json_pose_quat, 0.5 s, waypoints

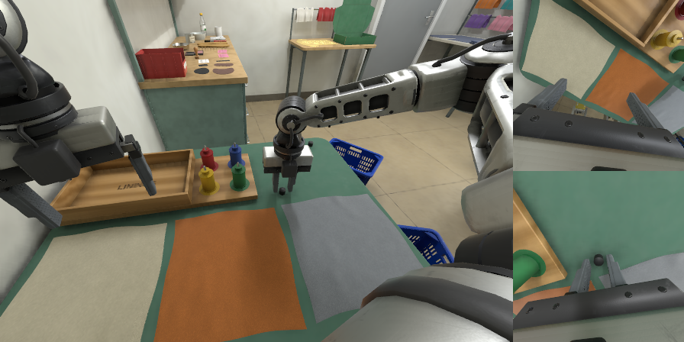R 400 -272 25, 0 0 -100, -41 -91 0, 29. L 370 70 195, 0 0 -100, 0 -100 0, 110. Base. Head -28 42. Camera 114 -39 410, 66 -35 -67, -47 -88 0
{"right": {"position": [0.400, -0.272, 0.025], "rotation": [0.000, -0.977, 0.212, 0.000], "gripper": 0.029}, "left": {"position": [0.370, 0.070, 0.195], "rotation": [0.000, 1.000, -0.001, 0.001], "gripper": 0.110}, "base": [0.000, 0.000, 0.000], "head": [-0.488, 0.734]}

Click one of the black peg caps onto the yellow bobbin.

{"right": {"position": [0.400, -0.272, 0.015], "rotation": [0.001, -0.977, 0.212, -0.002]}, "head": [-0.485, 0.737]}
